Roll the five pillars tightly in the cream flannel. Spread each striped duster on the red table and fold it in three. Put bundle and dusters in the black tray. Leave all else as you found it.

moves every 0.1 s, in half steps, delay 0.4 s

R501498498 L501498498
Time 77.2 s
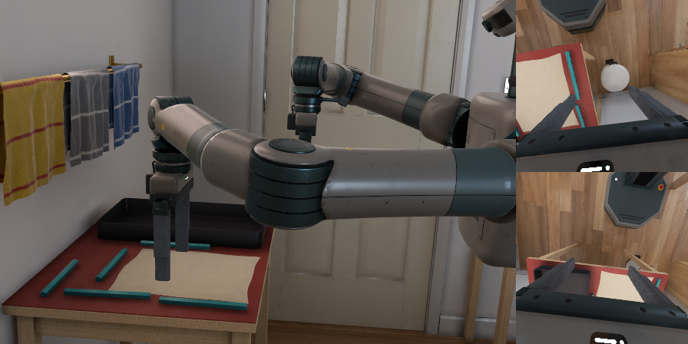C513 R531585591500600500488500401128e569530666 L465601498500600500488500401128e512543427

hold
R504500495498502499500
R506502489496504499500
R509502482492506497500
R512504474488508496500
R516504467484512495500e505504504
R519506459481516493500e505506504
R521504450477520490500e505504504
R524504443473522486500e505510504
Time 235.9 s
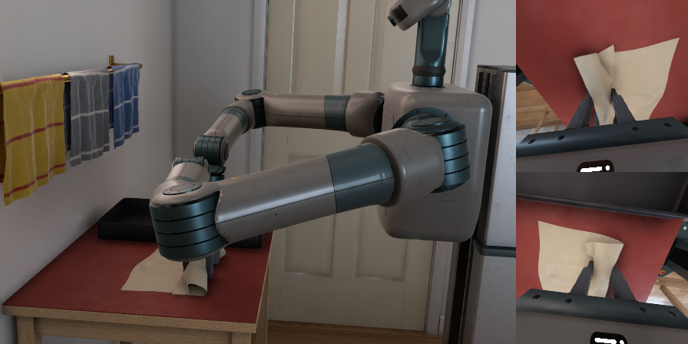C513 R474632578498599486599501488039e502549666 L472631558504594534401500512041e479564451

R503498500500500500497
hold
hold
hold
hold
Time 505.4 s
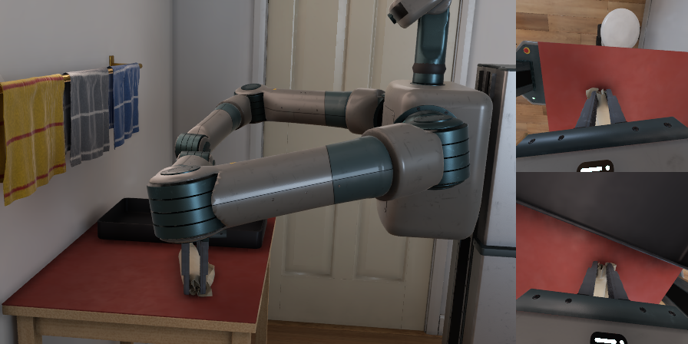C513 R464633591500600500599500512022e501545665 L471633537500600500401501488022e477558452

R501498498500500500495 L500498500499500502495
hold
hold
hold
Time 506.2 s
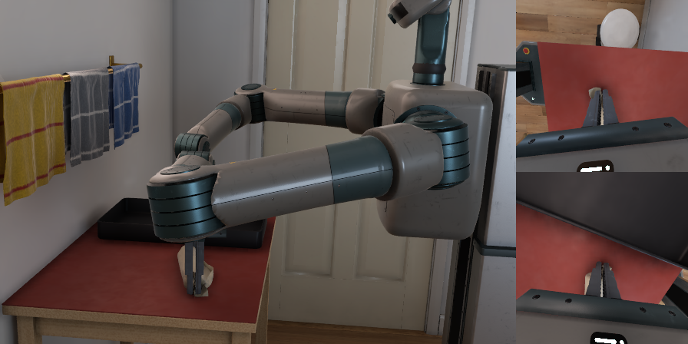C513 R464633592501600500599499512005e501545665 L471633537500600500401500488006e477558452

hold
hold
hold
R502496501 L500496500
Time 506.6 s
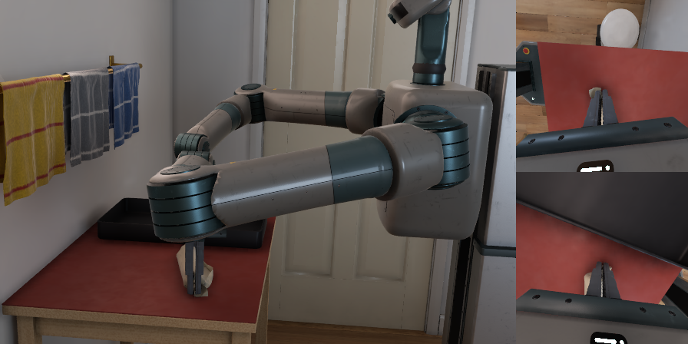C513 R464633591501600500599499512004e501545665 L471633537500600500401500488005e477558452

R502492501 L500492500
R502484501 L500486500
R502480501500500503500 L501480498
R503476500 L503476500500498500500
R503476500 L501476498
R502476501 L501476498
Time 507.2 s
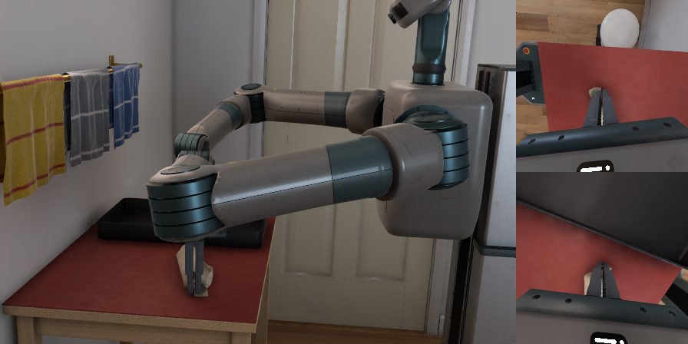C513 R464632592501600500599499512004e501545665 L471632537500600500401500488005e477558452

R500478500 L501476498
R500480500 L501480498
R502484501 L503484500
hold
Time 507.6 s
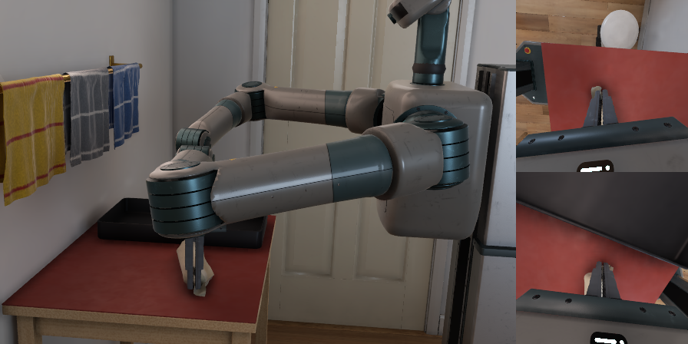C513 R464629592500600500599500512004e501543666 L471629537500600500401500488005e477556452

R502494501
hold
hold
hold
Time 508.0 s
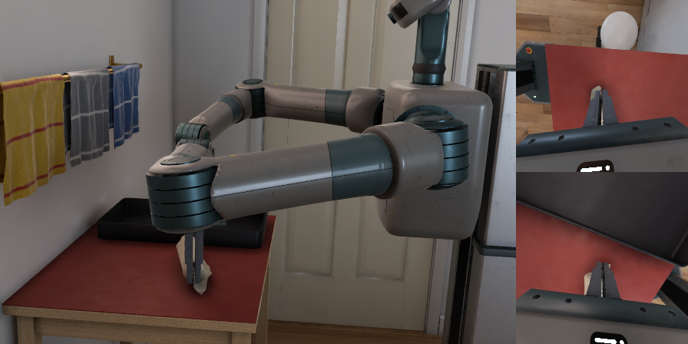C513 R464626592500600500599500512004e501542666 L471626537500600500401500487005e477554452

R503494500 L500494500
R503490500 L500490500
R501484498 L502484501
R501478498 L503478500
R500472500 L504472501500498500500
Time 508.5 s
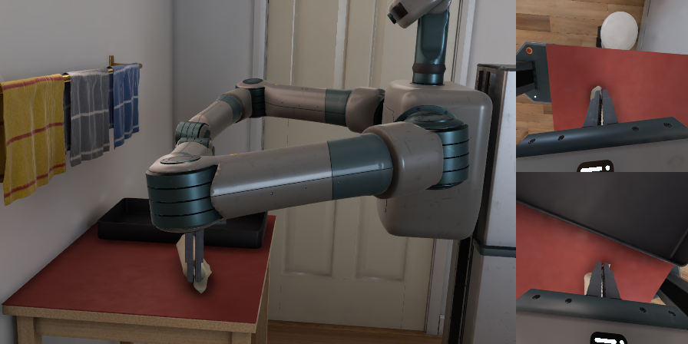C513 R464626592500600500599500512004e502541666 L471626537500600500401500487005e477554452

R500468500500498500500 L503468502
R499466502 L503466502500496500500
R498466503500496500500 L505466504
R498468503500496500500 L504468505500496500500
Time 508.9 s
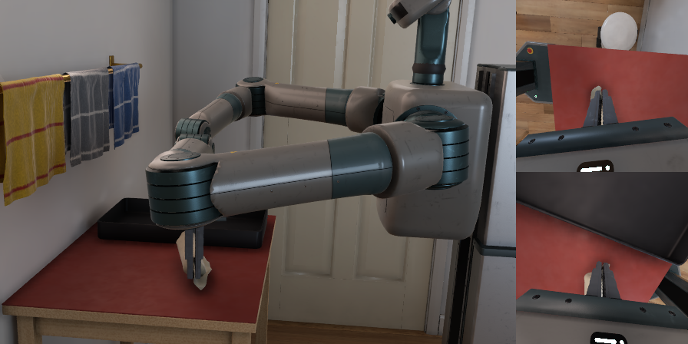C513 R464623592500600500599500512004e502540666 L471623537500600500401500487005e476552452

R496468505499494502500 L504468505500496500500
R495470504e503480502 L505470506500494500500
R494470505500494500500 L507472508500494500500
R492472507500492500500 L507474511500492500500
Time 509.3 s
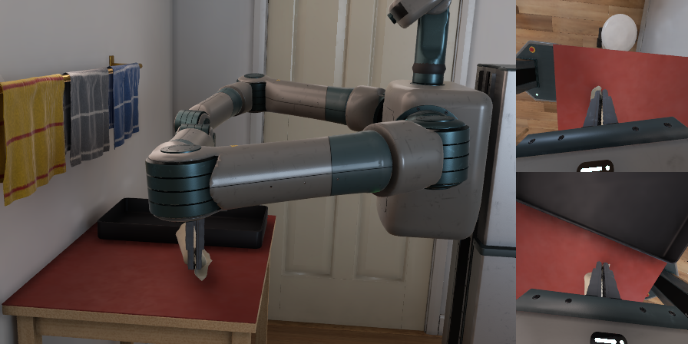C513 R463618592500600500599500514004e502537667 L471618537500600500401500485005e476550453

R490474510500488500500 L509474515500490500500
R485474519500484500500 L514474524500484500500
R482474524500480500500 L519474535500478500500
R477476530502476501500 L523476546500474500500
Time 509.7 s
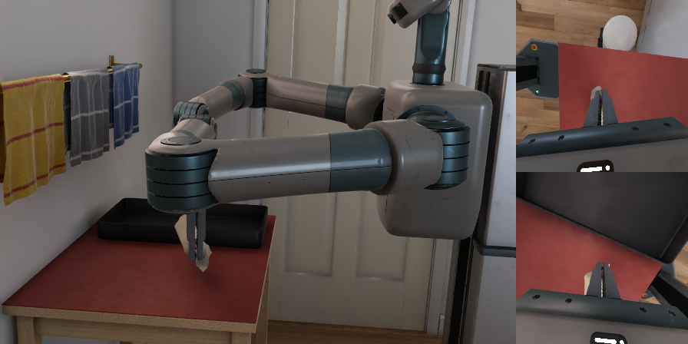C513 R462614593500600500599500517004e503534667 L472614539500600500402500483005e476548454

R473478535502472501500 L526478551500470500500
R470482535502468501500 L527480556500470500500e484486556
R470484535500468500500 L526484558503468500500e486488560
R471488534500468500500 L526488561503468500500
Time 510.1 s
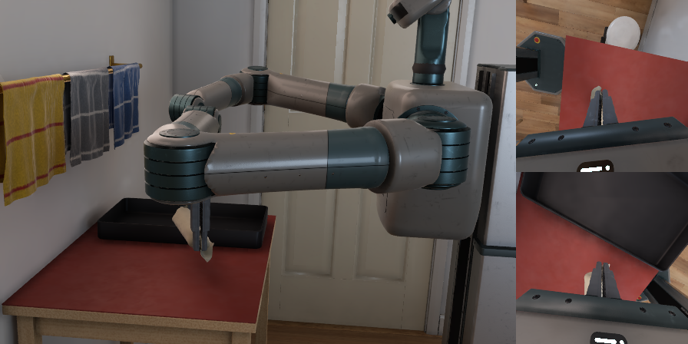C513 R460610596500600500597500526004e503532668 L474610543500600500404500473005e474545457

R473492532499468502500 L528492562503466500500
R473496532500466503500 L527494566500466500500
R471496534502464501500 L528496572500464500500
R471496534502462501500 L527496576500462500500
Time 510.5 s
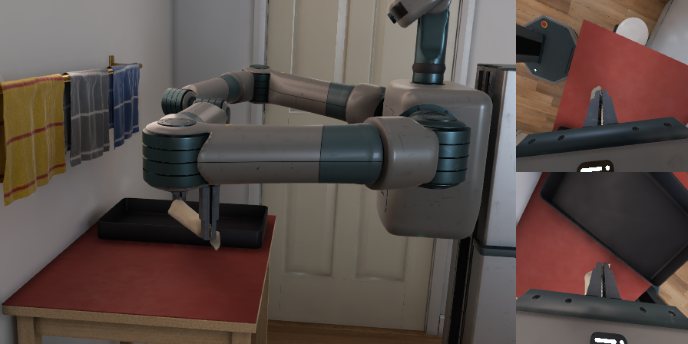C513 R454607602500600500590500543004e505532670 L478607552500600500410500457005e472543466

R473496532500462500500 L527498579502462501500
R473496532500460500500 L525496582502462501500
R474496530500460500500 L525496585502462501500
R476496527502462501500 L522496586502462501500
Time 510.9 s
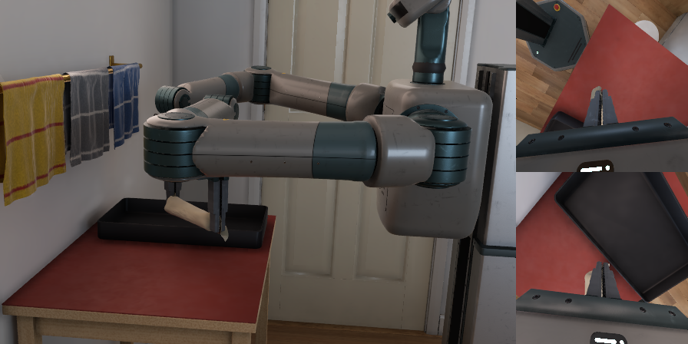C513 R449606608500600500579500562004e506532671 L483606565500600500422500438005e470542481

R479496527502464501500 L521496584503462500500
R482496524502464501500e502500501 L519498580503464500500e512496580
R483496522500466500500 L517498576502466501500
R487496520500468500500 L515498575502468501500
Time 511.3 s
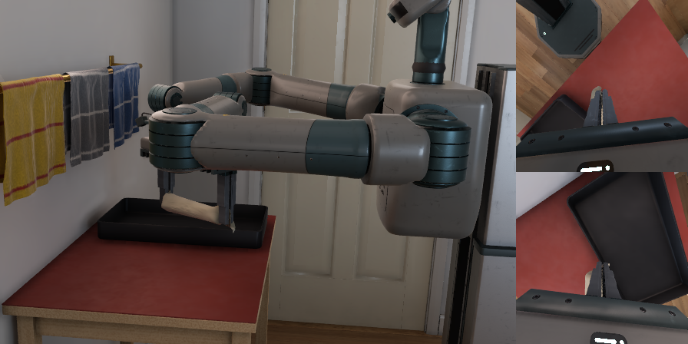C513 R445606613500600500565500576004e506533672 L486606577500600500435500424005e470542492

R488498521500468500500 L514498577502468501500
R490502520499468502500 L511502577502468501500
R490504520500470500500 L510504576502470501500
R493506519500472500500 L509508570502472501500
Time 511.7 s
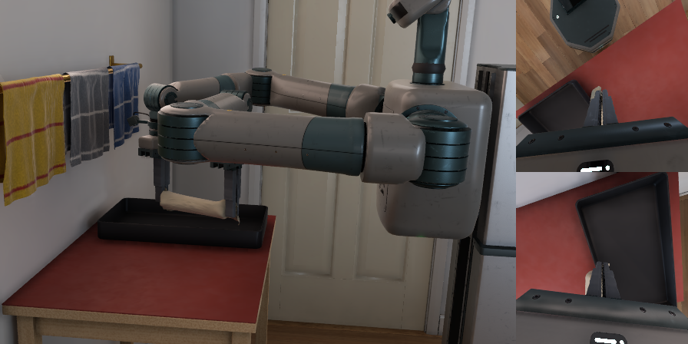C513 R441606618500600500546500589004e506534672 L489606592500600500454500411005e472541510

R495508516500474500500 L508508562502474501500
R499510512500480500500 L506510548502480501500
R499512507500486500500 L503512535502486501500
R500514503502490501500 L503514522502490501500
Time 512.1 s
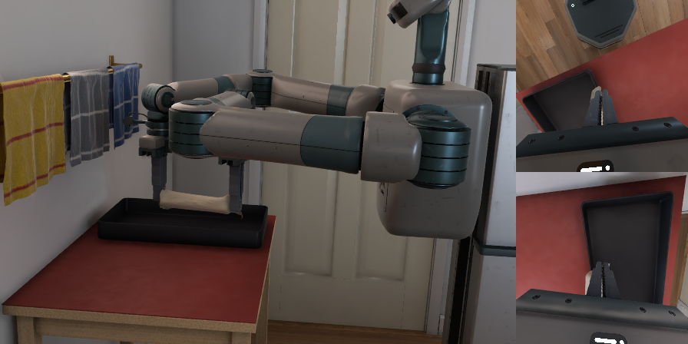C513 R439607621500600500532500595004e507535673 L491607604500600500468500405005e474541519

R502518501 L503518512
R503522500 L502522507502496501500
R503526500500498500500e498514499 L502526504
R503528500e498514499 L500528503
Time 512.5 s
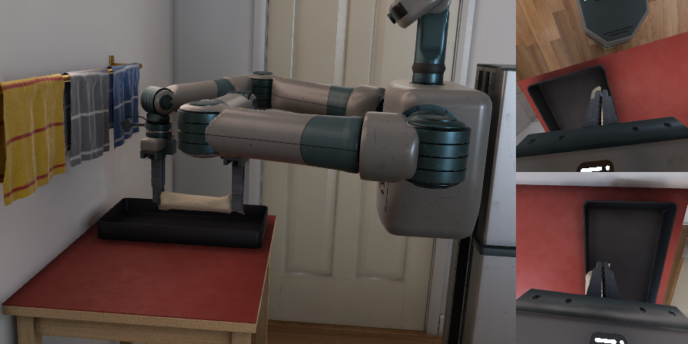C513 R438609624500600500521500598004e507536674 L492609612500600500479500402005e477543528

R503528500e496514495 L502526501
R503522500 L502522501e502514504
R502516497 L501516498
hold
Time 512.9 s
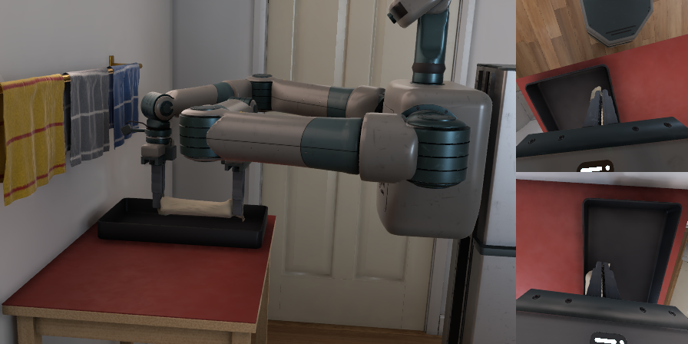C513 R438613624499600500519500598004e507538674 L492613614500600501481501402005e478545529

R502504497
L501500498
hold
hold
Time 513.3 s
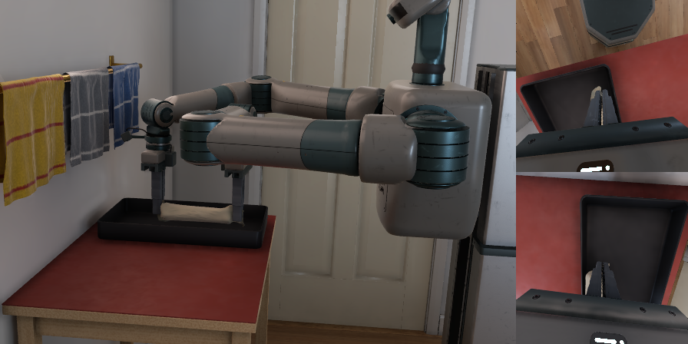C513 R438617624499600500519500598004e507539674 L492617614500600501481501402005e478547530

hold
R504496498
R502496497 L501496496
R504496495 B500499500
R502496491 L501496493 B500497500
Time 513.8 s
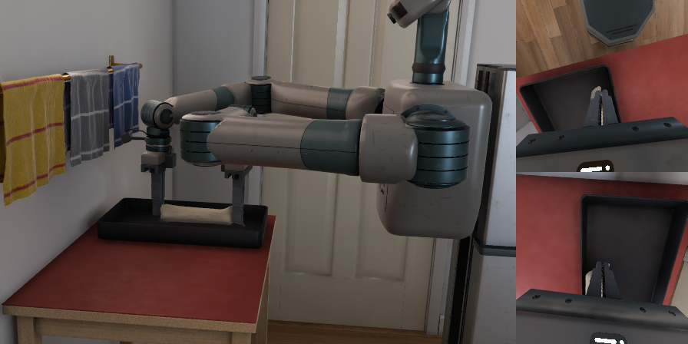C513 R438618624499600500519500598004e507539674 L492618614500600501481501402005e478548530

R501496488 L500498490500498500500 B500496500
R501498488 L500498487 B500495500
R501498483 L499498482 B500494500
R500496480 L499498479 B500492500
R500496477 L498498476 B500491500
R500496474 L500498474 B500490500
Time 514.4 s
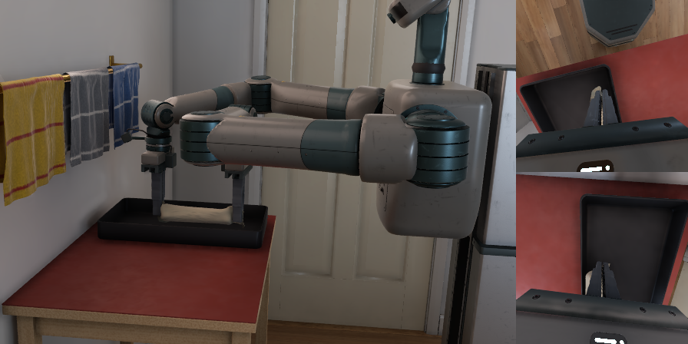C513 R438618625499600500519500598004e507539675 L492617614500600501482501402005e478548530

R499498472 L498498470 B500489500
R500498467 L499496469 B500488500
R500498464 L499496466 B500488500
R498496463 L497496465 B500487500
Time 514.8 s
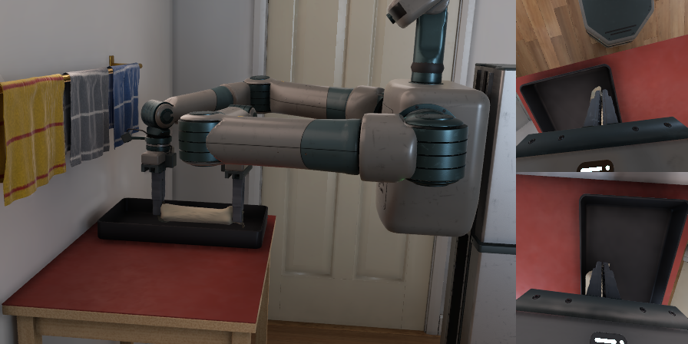C513 R438618625499600500519500598004e506540676 L492618615500600501482501402005e477548531

R498496460 L497498462 B500486500
R498496460 L498498460 B500485501
R499498459 L496498459 B500484501
R500498457 L497498458 B500484500
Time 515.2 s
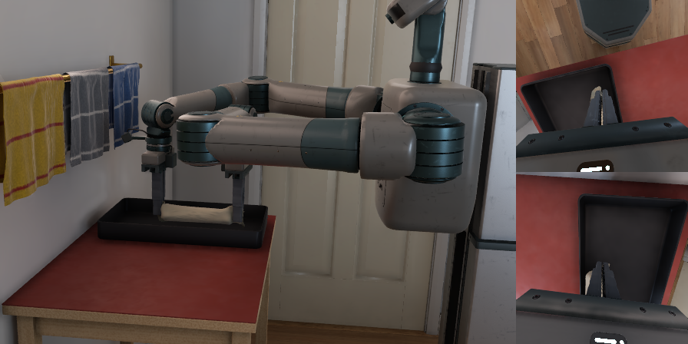C513 R438618625499600500519500598004e504540679 L492617615500600501482501402005e476548531

R499498456 L496498456 B500484500
R499498456 L497498455 B500484500
R497496455 L495496454e492496461 B500483500
R499498456 L497496455e492494458 B500483500
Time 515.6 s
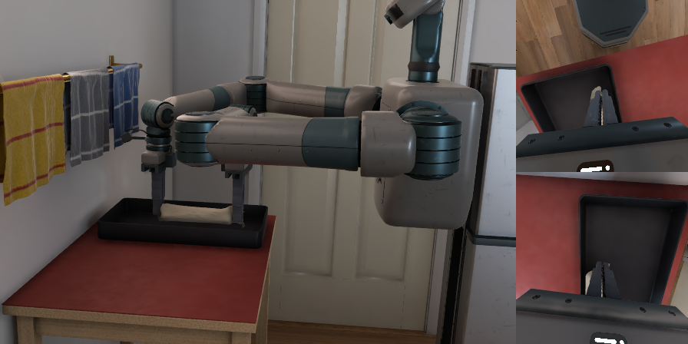C513 R438618625499600500519500598004e502540681 L492618615500600501482501402005e476548531

R499498456e483498467 L497498455 B500483500
R500498454 L497498455 B500483500
R497496455 L497498455 B500484500
R497496455 L496496456 B500484500
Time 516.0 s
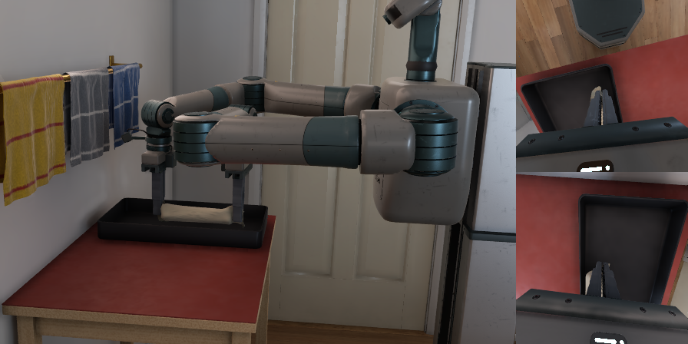C513 R438618625499600500519500598004e500540684 L492617615500600501482501402005e475548532

R497496458 L496498456 B500485500
R499496459 L496498459 B500485500
R498498460 L497498462 B500486500
R498498463 L498498463 B500486501
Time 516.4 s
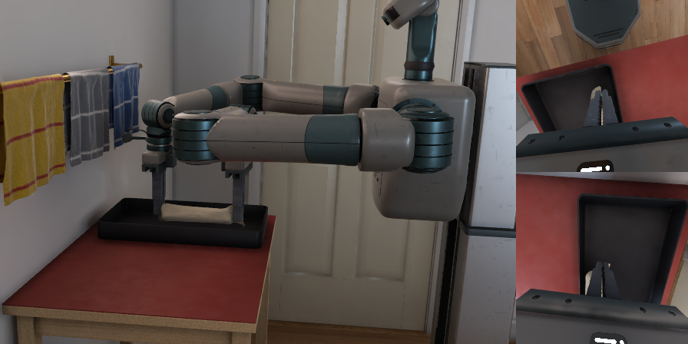C513 R438618626499600500519500598004e498540686 L492618615500600501482501402005e474547532

R500498464 L497498465 B500487500
R500498467 L497498468 B500488500
R500498470 L498498470 B500489500
R499498472 L499496472 B500490500
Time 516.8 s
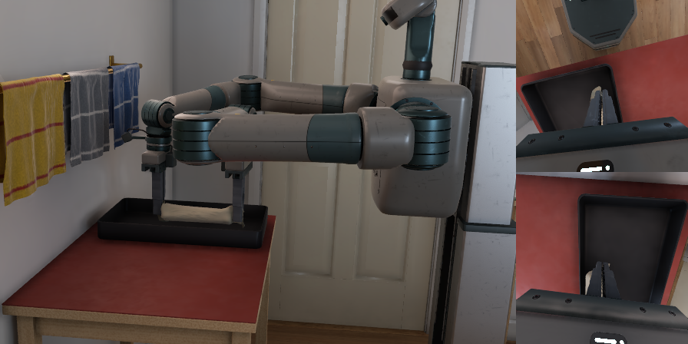C513 R438617626499600500519500598004e497540687 L492618615500600501482501402005e475548532

R500496474 L498496473 B500492500
R500496477 L500496477 B500493500
R500496480 L499498482 B500493500
R501498486 L499498484 B500494500
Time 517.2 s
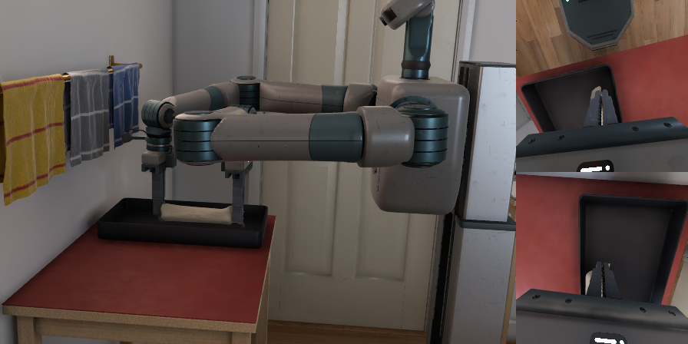C513 R438618625499600500519500598004e496541688 L492618615500600501482501402005e475548532

R501498488 L499498489 B500496500
L500498490
B500499500
hold
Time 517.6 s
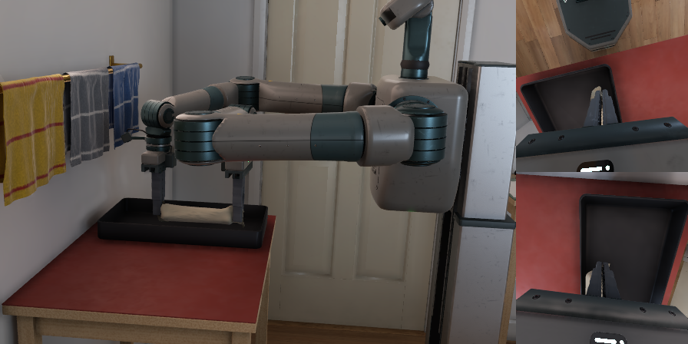C513 R438618625499600500519500598004e495541688 L492617615500600501482501402005e475548531

hold
hold
R503498500496500502500 L501498498497500500500
R501500498490500503500 L501498498492500501500
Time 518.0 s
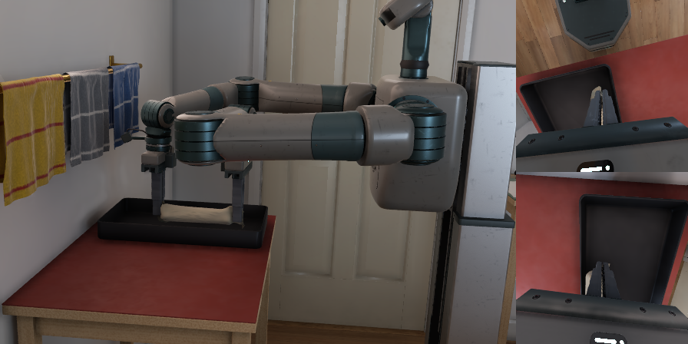C513 R438618625499600500519500598004e495541688 L492617614500600501482501402005e476548531

R502502497483500502500 L502500497483500502500
R502504497476500502500 L501500498478500503500
R502504497473500502500 L500500497475500503500
R502506497472500504500 L502500497472500504500
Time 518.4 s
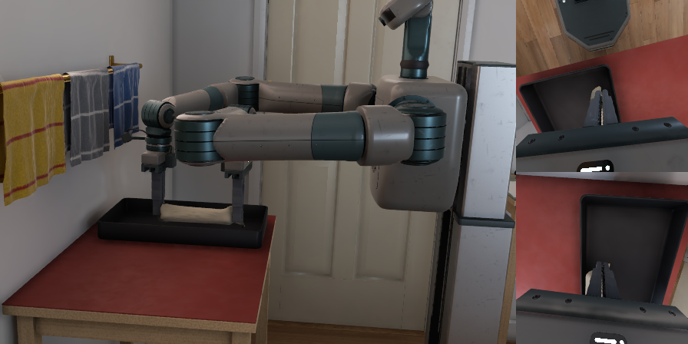C513 R438618625499600499519501598004e495541688 L492618614500600500482500402005e476548531

R502506494472500504500 L501500496472500504500
R502504494470500502500 L501500496472500504500
R502504494470498502500 L501500496472500504500e509470570
R502504494470500502500 L501500496472500504500e510458569
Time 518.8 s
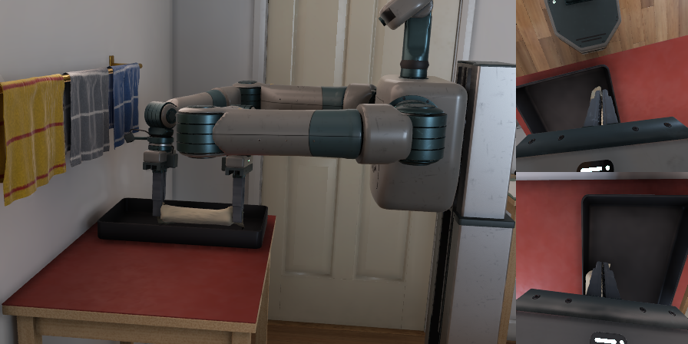C513 R438619624498599487519513597004e497545694 L492618614499599488482488402005e476546538

R502504494472500504500 L501498496472500504500
R502502494472500504500 L501498496472500504500e517462573
R502506494472500504500 L501500496472500504500e519464573
R501504493470500502500 L501500496472498504500e522468576
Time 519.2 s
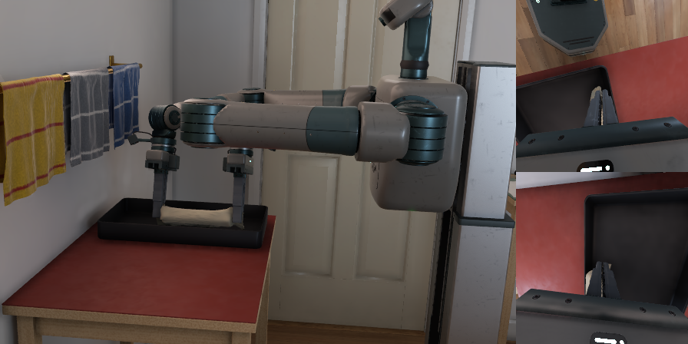C513 R438620623496595469518531593004e502552704 L492619613497595469482470406005e477541552

R501502493470500502500 L501498496472498504500e523472571
R502502491472500504500 L502498494472500504500e527474574
R503502492472500504500 L502498494474500505500
R503502492472500504500 L501498496474500505500
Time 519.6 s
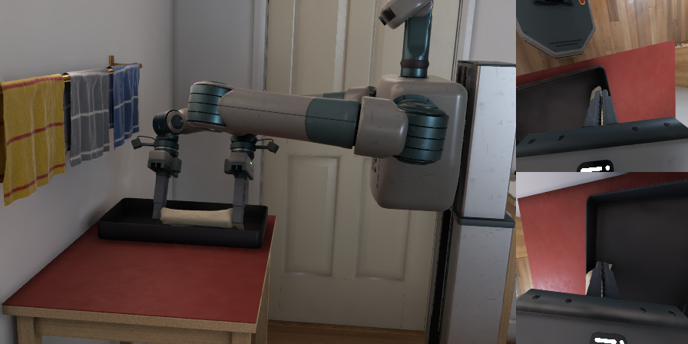C513 R438621623494590456518544588004e505556708 L492619613496590456482456412005e479536561

R502502494476500502500 L501498496476500504500
R501502496482500501500 L500498497480500503500
R501500496489500501500
hold
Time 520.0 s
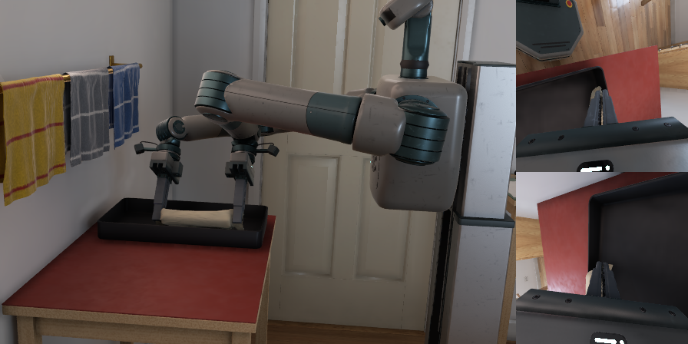C513 R438622622493581442517558580004e509563713 L492619612495582442484442420005e483531572

hold
R502496497
hold
hold
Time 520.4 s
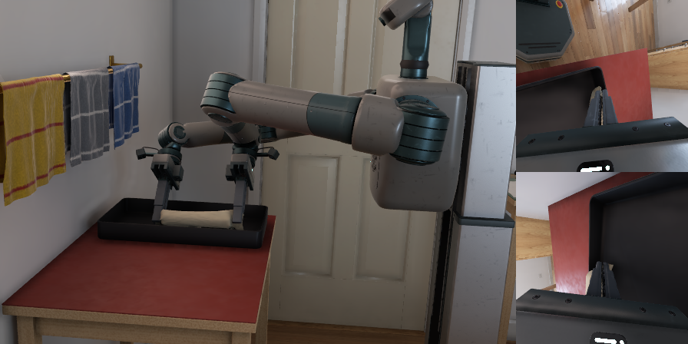C513 R438623621492575434516566573004e512569715 L492619612494575434485434426005e486533579

hold
hold
R504496495
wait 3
R504500498 L501500498
R503502500 L502504501
